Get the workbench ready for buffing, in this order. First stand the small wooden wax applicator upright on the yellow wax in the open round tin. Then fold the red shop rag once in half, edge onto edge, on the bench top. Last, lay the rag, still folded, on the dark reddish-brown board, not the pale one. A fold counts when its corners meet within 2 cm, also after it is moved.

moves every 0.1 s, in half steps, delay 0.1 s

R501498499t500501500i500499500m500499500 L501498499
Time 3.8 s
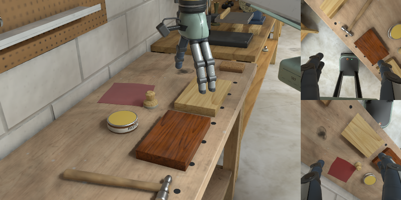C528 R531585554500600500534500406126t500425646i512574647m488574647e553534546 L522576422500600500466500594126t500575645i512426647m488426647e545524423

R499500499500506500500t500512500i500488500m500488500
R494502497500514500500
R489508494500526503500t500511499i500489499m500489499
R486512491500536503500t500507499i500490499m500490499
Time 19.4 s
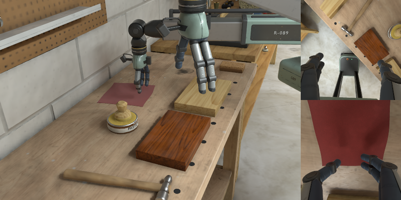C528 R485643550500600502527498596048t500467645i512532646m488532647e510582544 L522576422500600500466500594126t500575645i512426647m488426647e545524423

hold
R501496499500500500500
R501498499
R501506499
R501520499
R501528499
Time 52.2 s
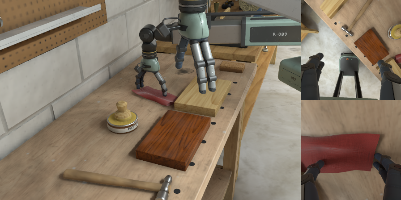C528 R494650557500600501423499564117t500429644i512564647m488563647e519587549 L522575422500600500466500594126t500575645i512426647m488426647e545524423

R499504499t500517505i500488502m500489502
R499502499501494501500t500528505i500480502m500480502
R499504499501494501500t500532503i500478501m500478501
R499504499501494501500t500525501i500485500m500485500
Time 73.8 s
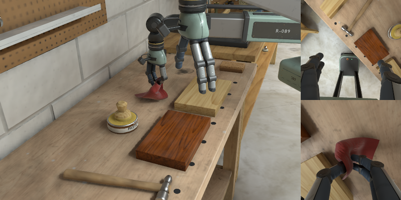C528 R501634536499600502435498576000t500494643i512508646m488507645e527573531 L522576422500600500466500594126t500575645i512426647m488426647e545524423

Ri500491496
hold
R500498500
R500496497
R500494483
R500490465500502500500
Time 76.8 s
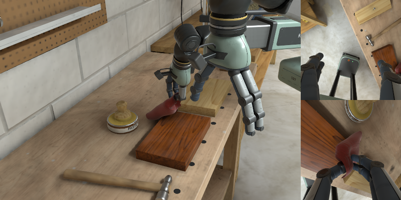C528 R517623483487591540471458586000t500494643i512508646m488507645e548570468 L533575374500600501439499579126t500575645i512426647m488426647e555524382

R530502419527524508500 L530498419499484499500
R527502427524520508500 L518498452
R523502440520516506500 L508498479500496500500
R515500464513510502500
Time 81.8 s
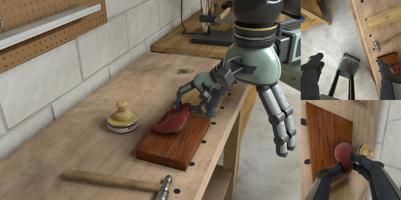C528 R519621463434573516429432516000t500494643i512507645m488506645e580577467 L538575364500600500433500575126t500575645i512426647m488426647e558523374

R497498489497472491500
R499498493
R500498497499492499500
hold
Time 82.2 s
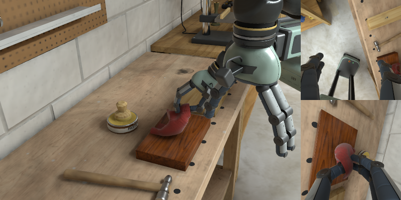C528 R519621461435576507425435508000t500494643i512507645m488506645e580576470 L538575364500600500433500575126t500575645i512426647m488426647e558523374

R500498500
hold
hold
R499498499501492499500
R499498499501484499500
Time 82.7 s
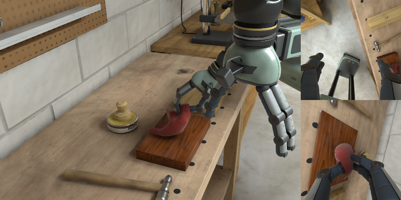C528 R518621461435576506425435507000t500494643i512507645m488506645e580576470 L538575364500600500433500575126t500575645i512426647m488426647e558523374

R496498498500472497500
R494498497502462496500
R493496496502456496500
R493496493502454496500
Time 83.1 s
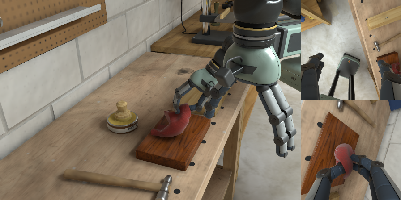C528 R518621460437577494423436491000t500494643i512507645m488506645e578575475 L538575364500600500433500575126t500575645i512426647m488426647e558523374

R492498494502454496500
R492498494500454494500
R492498494500452494500
R493496496502452496500
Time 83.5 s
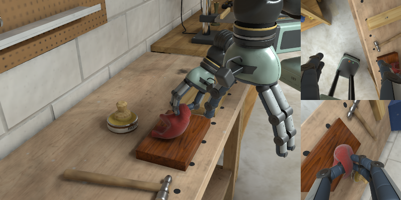C528 R516621458443579477427439470000t500494643i512507645m488506645e574574481 L538575364500600500433500575126t500575645i512426647m488426647e558523374

R493496496502454496500
R492496494502454496500
R490496493502454496500
R492496494502454496500
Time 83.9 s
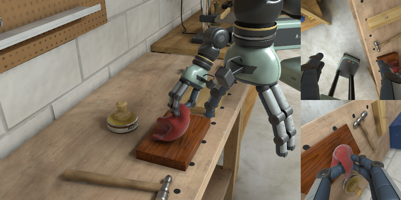C528 R515621457454581464437441450000t500494643i512507645m488506645e567573486 L538575364500600500433500575126t500575645i512426647m488426647e558523374

R494498494502462496500
R496498496500470497500
hold
R500498500500492500500
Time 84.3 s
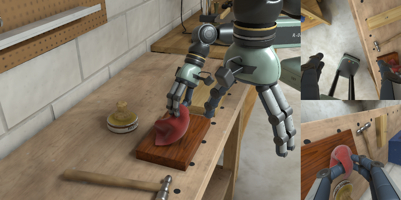C528 R514621456463582456447442438000t500494643i512507645m488506645e561573489 L537575364500600500433500575126t500575645i512426647m488426647e558523374

hold
hold
R500498500
R501498501501500499500
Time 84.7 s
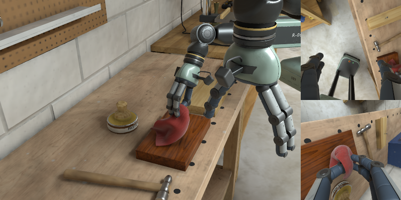C528 R515621456463582456447442437000t500494643i512507645m488506645e561573489 L537575364500600500433500575126t500575645i512426647m488426647e558523374

R507500510504500496500
R512502522509500492500
R519504532513500490500
R522504537514500489500
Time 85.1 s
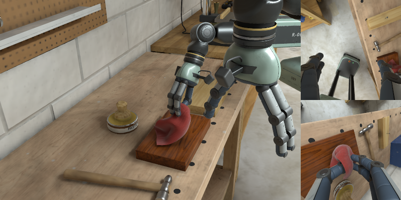C528 R516621459466585459445447435000t500494643i512507645m488506645e561572490 L537575364500600500433500575126t500575645i512426647m488426647e558523374

R523504539516500488500
R523502539515500486500
R520502536513500488500
R519502532512500489500
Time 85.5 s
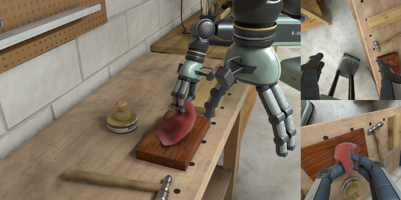C528 R520622466473590467442457431000t500494643i512507645m488506645e561570492 L537575364500600500433500575126t500575645i512426647m488426647e558523374

R512502522
R507500510506500497500
hold
hold
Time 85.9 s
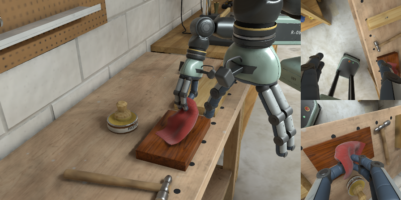C528 R522623468475592470441461429000t500494643i512507645m488506645e561569492 L537575364500600500433500575126t500575645i512426647m488426647e558523374

hold
R502500514503496500500
R505500528506490503500
R506504541510488505500
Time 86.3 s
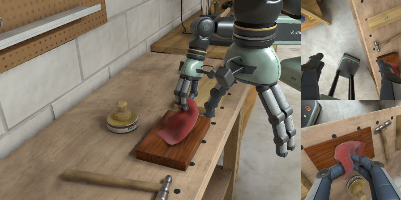C528 R522623470476593471443462427000t500494643i512507645m488506645e562569493 L537575364500600500433500575126t500575645i512426647m488426647e558523374

R509506541514488506500
R510516531517492506500
R514524517518498508500
R517530503520504506500
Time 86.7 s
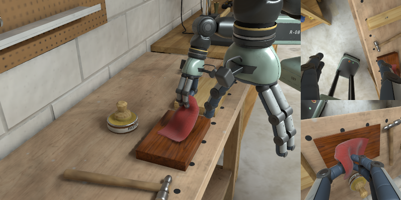C528 R524625476473594478448467421000t500494643i512507645m488506645e564571495 L538575364500600500433500575126t500575645i512426647m488426647e558523374

R516530496520508506500
R514530492518508505500
R514528492515508505500
hold
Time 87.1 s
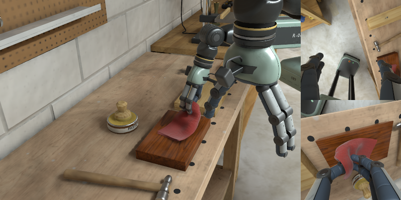C528 R526631476470595490445474420000t500494643i512507645m488506645e569575489 L537575364500600500433500575126t500575645i512426647m488426647e558523374

R506508497
hold
hold
hold
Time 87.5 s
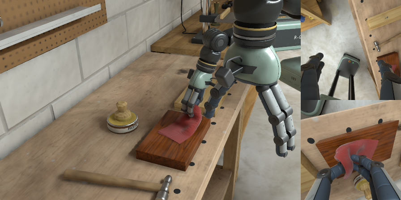C528 R527632475469595492445475421000t500494643i512507645m488506645e570576488 L537575364500600500433500575126t500575645i512426647m488426647e558523374

R500506497504500504500
R499514493507500507500
R499522487508500512500
R498522483508500512500
R495518480508500512500
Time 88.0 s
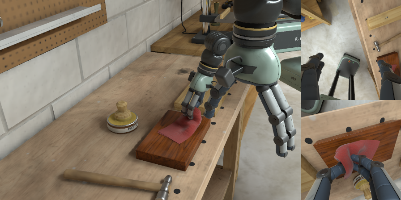C528 R527635474465593495446475420000t500494643i512507645m488506645e572579485 L538575364500600500433500575126t500575645i512426647m488426647e558523374

R494512476507498510500
R492508474505498509500
R492506472506498506500
R491504473504498504500
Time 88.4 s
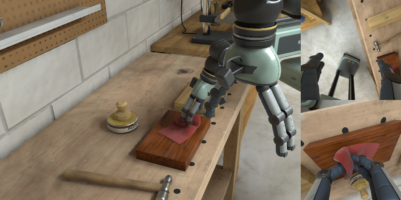C528 R525637470459591499448476418000t500494643i512507645m488506645e573581480 L538575364500600500433500575126t500575645i512426647m488426647e558523374

R489502471504498504500
R491500473503498506500
R492500474
R496500482503500503500
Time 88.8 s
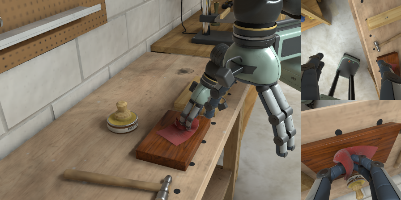C528 R524638465457590500449476417000t500494643i512507645m488506645e573582475 L538575364500600500433500575126t500575645i512426647m488426647e558523374

R497500491501500501500
R500500497
hold
hold
R503496509492498497500
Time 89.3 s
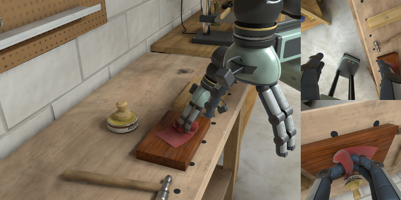C528 R523638463456590501450476417000t500494643i512507645m488506645e573582474 L538575364500600500433500575126t500575645i512426647m488426647e558523374

R504492518483496494500
R505488531473494489500
R506486538466492485500
R509486544461490485500
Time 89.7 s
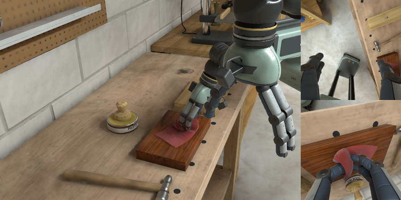C528 R524637466460591491450470419000t500494643i512507645m488506645e571581483 L538575364500600500433500575126t500575645i512426647m488426647e558523374

R509490547458490485500
R509496547456490489500
R507502545455492490500
R509508544455494493500
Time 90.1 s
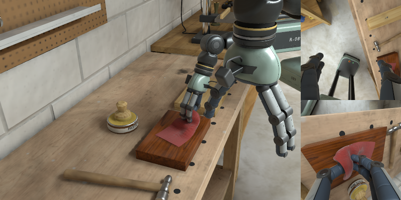C528 R526636474469589466452454425000t500494643i512507645m488506645e569582501 L538575364500600500433500575126t500575645i512426647m488426647e558523373

R507512543456494495500
R508512537462494498500
R505508528470496498500
R502504517483498500500
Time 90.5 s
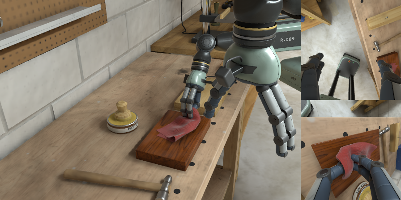C528 R527638480473578443453438437000t500495643i512507645m488506645e569588515 L538575364500600500433500575126t500575645i512426647m488426647e558523373

hold
hold
hold
R500496497506504497500
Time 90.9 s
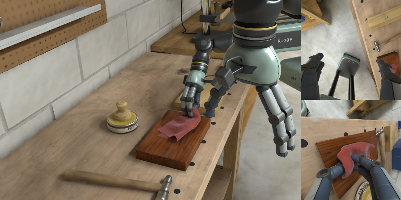C528 R527638482473575439453435440000t500495643i512507645m488506645e568589517 L538575364500600500433500575126t500575645i512426647m488426647e558523374

R500492494510510493500
R499486490519516488500
R497484489524520485500
R496480487529524484500
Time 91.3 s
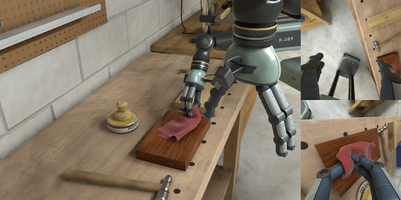C528 R527636481474582449445444439000t500495643i512507645m488506645e568585512 L538575364500600500433500575126t500575645i512426647m488426647e558523374

R496480487532526484500
R495480486532526484500
R495480486530526482500
R495482486530526482500
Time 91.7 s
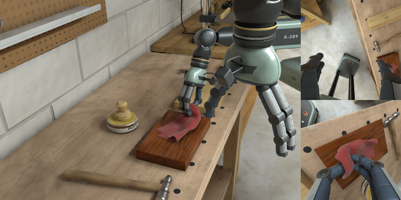C528 R526634479476592469430461439000t500495643i512507645m488506645e566578501 L538575364500600500433500575126t500575645i512426647m488426647e558523374

R496480487530526482500
R496480487530524482500
R495480489530524482500
R493482487530524482500
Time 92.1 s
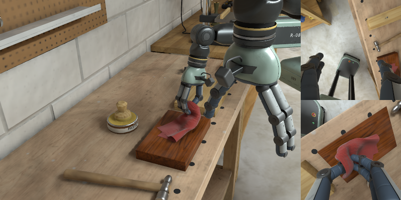C528 R526631477483598489419480445000t500495643i512507645m488506645e560573490 L538575364500600500433500575126t500575645i512426647m488426647e558523374

R493482487530526482500
R495482486530526482500
R496482487529524484500
R496486490526520487500
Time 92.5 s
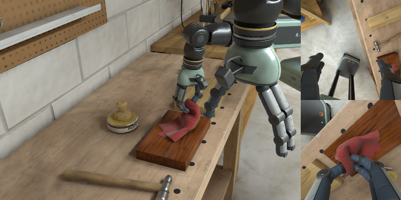C528 R525628475493599509410498457000t500495643i512507645m488506645e552570478 L537575364500600500433500575126t500575645i512426647m488426647e558523374

R496488493519516491500
R497492494511508495500
hold
hold
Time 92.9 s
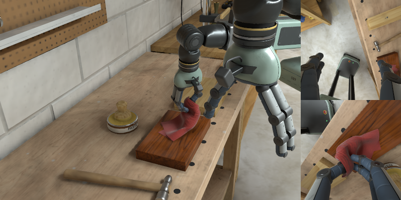C528 R524626474499598518407505463000t500495643i512507645m488506645e548569472 L537575364500600500433500575126t500575645i512426647m488426647e558523374

hold
R500498500496494501500
R500494497493486504500
R502490496488476508500
R500486494484468512500
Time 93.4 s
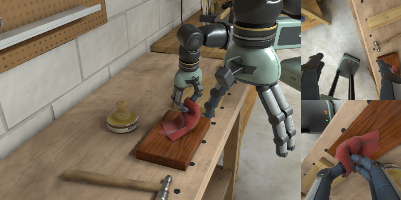C528 R524626474497599516409503459000t500495643i512507645m488506645e550568474 L537575364500600500433500575126t500575645i512426647m488426647e558523374

R499486493480464514500
R499486493480462514500
R499486493480462514500
R499486490480462514500
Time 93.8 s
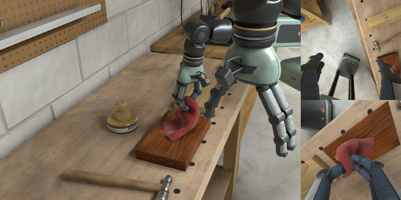C528 R524624472487599503420491440000t500495643i512507645m488506645e556566480 L537575364500600500433500575126t500575645i512426647m488426647e558523374

R497486491480462514500
R499486493481460512500
R499488493480460511500
R497490494481460509500
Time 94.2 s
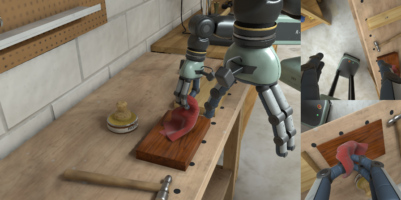C528 R523622471480597487437478425000t500495643i512507645m488506645e559566486 L537575364500600500433500575126t500575645i512426647m488426647e558523374

R497492494480462508500
R497496494480460505500
R497496494479460504500
R496498496477460502500
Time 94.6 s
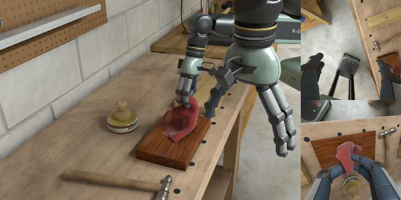C528 R523621469481594471458466416000t500495643i512507645m488506645e558567493 L538575364500600500433500575126t500575645i512426647m488426647e558523374

R496498496477460502500
R497500497479460501500
R497500497480460502500
R496500496482462501500
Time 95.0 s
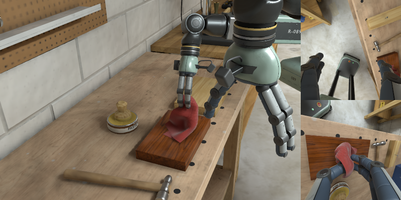C528 R522621468489589455479454414000t500495643i512507645m488506645e553569499 L537575364500600500433500575126t500575645i512426647m488426647e558523374

R496498496484468501500
R497498497487474501500
hold
hold
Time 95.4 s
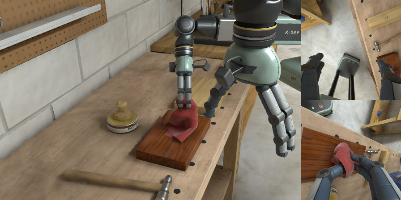C528 R522621467498584446496446416000t500495643i512507645m488506645e548571503 L537575364500600500433500575126t500575645i512426647m488426647e558523374

hold
hold
hold
R502488496497500500500
R502478493492500500500
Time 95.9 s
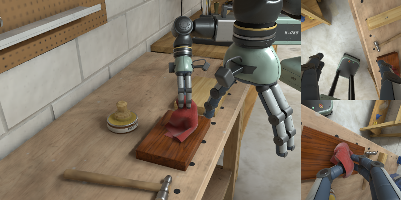C528 R522620467498584445497445416000t500495643i512507645m488506645e548571503 L537575364500600500433500575126t500575645i512426647m488426647e558523374

R500470492489500500500
R500472494489500500500
R502480496
R501488499
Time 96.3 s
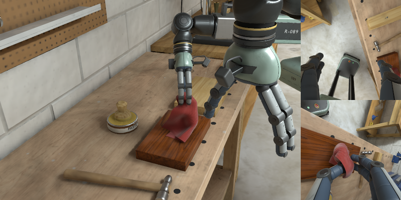C528 R522616466498580440497440420000t500495643i512507645m488506645e548569504 L537575364500600500433500575126t500575645i512426647m488426647e558523374

hold
hold
R500498500
hold
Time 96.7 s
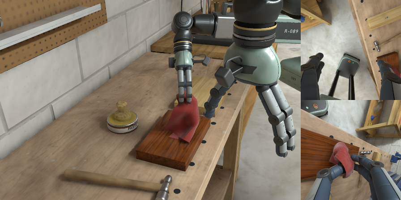C528 R522615466498580440497440420000t500495643i512507645m488506645e548569504 L537575364500600500433500575126t500575645i512426647m488426647e558523374

R501502504
R507508516506500500500
R509514527511500500500
R513516534514500500500
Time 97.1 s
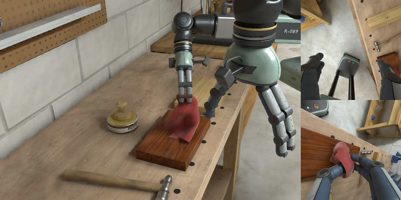C528 R523617468498582442497442418000t500495643i512507645m488506645e549569505 L537575364500600500433500575126t500575645i512426647m488426647e558523374

R513516537517500500500
R513514537518500499500
R513514537521500499500
R513512537523500498500
